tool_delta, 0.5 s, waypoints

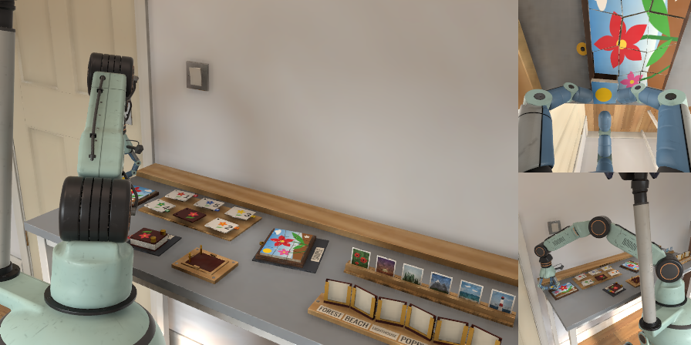R -424 596 1464, -1 100 0, -86 -1 -51, 32, tips 0 -26 133, 22 13 133, -18 11 131. Base. Camera 1427, 1 36 93, 100 -3 0

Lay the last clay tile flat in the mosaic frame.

R501501513500500502485t500502499i497496498m500500500 B500500500
